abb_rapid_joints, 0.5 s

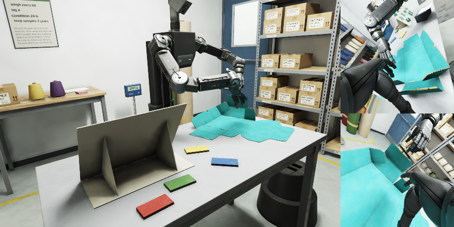R joints 43 23 -55 82 75 -69 -52, 490 -17 921, 0 1 -100, -4 100 1, 81, tips -16 -20 91, 19 107 94, -9 99 104, -16 110 92, -33 105 70. L joints 46 64 -67 117 80 -47 -22, 423 170 977, 0 -2 -100, -38 92 -2, 81, tips 15 25 96, 19 -89 99, 4 -65 94, -10 -58 88, -21 -52 77. Torso joints 842. Base. Camera 959 -1264 1281, -59 75 -29, 80 60 -5
T_ROB_R: MoveAbsJ [42.8,22.6,-55.2,82.4,75.0,-68.7,-52.4], vmax, fine, tool0;
T_ROB_R: g_MoveTo 80.6;
T_ROB_R: Set_thumb [-15.8,-19.8,91.2];
T_ROB_R: Set_index [19.4,106.7,94.1];
T_ROB_R: Set_middle [-9.4,98.6,104.5];
T_ROB_R: Set_ring [-16.3,110.1,92.1];
T_ROB_R: Set_little [-32.9,104.5,70.4];
T_ROB_L: MoveAbsJ [46.3,64.0,-67.4,117.5,79.5,-47.0,-22.3], vmax, fine, tool0;
T_ROB_L: g_MoveTo 80.6;
T_ROB_L: Set_thumb [14.8,25.1,96.3];
T_ROB_L: Set_index [19.2,-89.1,98.8];
T_ROB_L: Set_middle [3.8,-65.3,94.0];
T_ROB_L: Set_ring [-9.8,-57.9,87.9];
T_ROB_L: Set_little [-21.0,-52.0,77.5];
Set_torso [842.1];
Set_base [0.0,0.0,0.0];

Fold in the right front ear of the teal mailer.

T_ROB_R: g_MoveTo 61.5;
T_ROB_R: Set_thumb [11.3,-10.8,103.1];
T_ROB_R: Set_index [12.6,89.1,103.3];
T_ROB_R: Set_middle [6.0,36.9,63.8];
T_ROB_R: Set_ring [-8.3,33.5,58.0];
T_ROB_R: Set_little [-18.0,32.9,50.7];
T_ROB_L: Set_thumb [14.7,25.8,95.8];
T_ROB_L: Set_index [19.3,-94.8,98.8];
T_ROB_L: Set_middle [3.7,-83.7,97.3];
T_ROB_L: Set_ring [-10.8,-77.5,92.1];
T_ROB_L: Set_little [-24.0,-69.0,80.9];
Set_base [0.0,0.1,0.0];
